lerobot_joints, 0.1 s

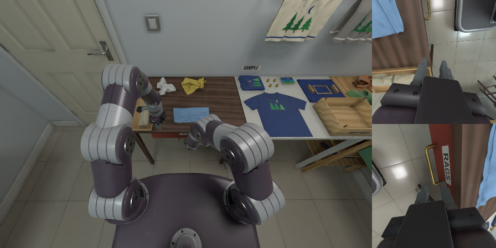R joints -30 41 77 50 45 -20 -107, 444 -34 749, 49 -1 -87, 87 -1 49, 31. L joints -5 40 22 92 1 26 -102, 470 152 903, 0 -1 -100, -96 28 -1, 32. Torso joints 765. Base. Head 0 57. Camera 13 1 1627, 54 0 -84, 0 -100 0
{"right_j1.pos": -29.7, "right_j2.pos": 40.8, "right_j3.pos": 77.4, "right_j4.pos": 50.5, "right_j5.pos": 45.5, "right_j6.pos": -20.3, "right_j7.pos": -106.8, "right_grip.pos": 33, "left_j1.pos": -5.0, "left_j2.pos": 39.6, "left_j3.pos": 22.1, "left_j4.pos": 91.9, "left_j5.pos": 0.7, "left_j6.pos": 25.9, "left_j7.pos": -102.2, "left_grip.pos": 34, "t1.pos": 765.0, "forward.pos": 0.0, "left.pos": 0.0, "turn_left.pos": 0.0, "pan.pos": 0.1, "tilt.pos": 57.3}

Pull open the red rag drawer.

{"right_j1.pos": -34.3, "right_j2.pos": 51.6, "right_j3.pos": 79.1, "right_j4.pos": 39.6, "right_j5.pos": 43.0, "right_j6.pos": -30.6, "right_j7.pos": -99.9, "right_grip.pos": 33, "left_j1.pos": -4.2, "left_j2.pos": 41.4, "left_j3.pos": 20.9, "left_j4.pos": 89.2, "left_j5.pos": -0.3, "left_j6.pos": 27.7, "left_j7.pos": -106.5, "left_grip.pos": 34, "t1.pos": 765.0, "forward.pos": 0.0, "left.pos": 0.0, "turn_left.pos": 0.0, "pan.pos": 0.1, "tilt.pos": 57.3}
